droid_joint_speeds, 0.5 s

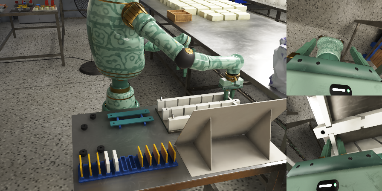R joints 51 50 -54 70 -144 97 75, 502 -429 850, 0 0 -100, -100 1 0, 20. L joints 28 -6 -37 87 62 -139 93, 412 13 836, 0 0 -100, 0 -100 0, 110. Torso joints 377. Base. Camera -242 -1538 1545, 22 85 -47, 97 -25 1

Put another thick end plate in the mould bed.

[0.20, 0.18, -0.04, 0.28, 0.01, 0.31, -0.02, 0.82, 0.00, 0.00, 0.00, 0.00, 0.00, 0.00, 0.00, 0.00, 0.000, 0.000, 0.000, 0.000]
